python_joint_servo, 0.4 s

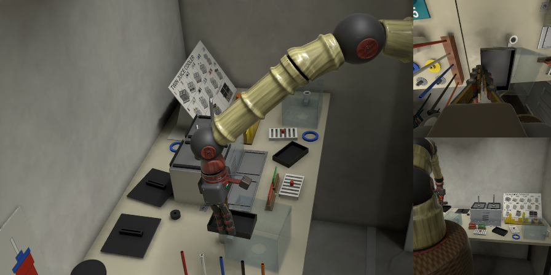R joints -62 56 14 58 4 58 23, 358 654 202, -10 -6 -99, 59 -81 -1, 2. Torso joints 427. Base. Camera -421 1152 1164, 70 -42 -58, -57 -82 -10
arm.servo_j([-1.080, 0.973, 0.245, 1.009, 0.073, 1.014, 0.405])
arm.gripper.move(0.002)
torso.move(0.427)
base.move(0.000, 0.000, 0.000)

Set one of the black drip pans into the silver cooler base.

arm.servo_j([-0.969, 0.790, 0.353, 1.223, -0.013, 0.858, -0.177])
arm.gripper.move(0.000)
